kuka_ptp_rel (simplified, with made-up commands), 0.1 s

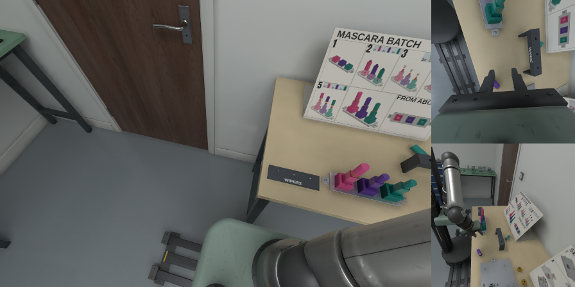R joints 54 25 -24 101 40 68 -2, 285 -434 975, 41 20 -89, 91 -10 40, 37. Torso joints 461. Base. Camera -1 169 1458, 51 14 -85, 27 -96 0

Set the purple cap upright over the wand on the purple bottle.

PTP_REL {A1 -2.92, A2 1.26, A3 -0.86, A4 -0.20, A5 -6.18, A6 -6.25, A7 -2.58}
